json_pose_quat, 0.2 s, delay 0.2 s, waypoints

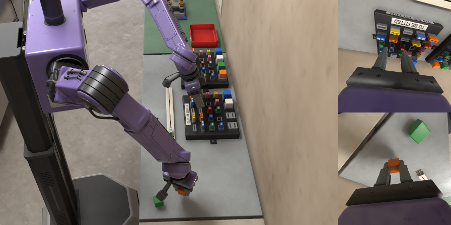R 370 -434 916, 16 20 -97, -78 63 0, 27. L 507 -121 998, 30 -6 -95, 18 98 0, 39. Base. Camera 176 -1152 1987, 15 70 -70, 98 -21 -1
{"right": {"position": [0.370, -0.434, 0.916], "rotation": [0.118, -0.428, 0.894, 0.057], "gripper": 0.027}, "left": {"position": [0.507, -0.121, 0.998], "rotation": [0.155, 0.091, 0.984, -0.014], "gripper": 0.039}, "base": [0.000, 0.000, 0.000]}

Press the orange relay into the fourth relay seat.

{"right": {"position": [0.411, -0.393, 0.948], "rotation": [0.123, -0.340, 0.931, 0.045], "gripper": 0.017}, "left": {"position": [0.444, -0.139, 0.970], "rotation": [0.157, 0.091, 0.983, -0.015]}}
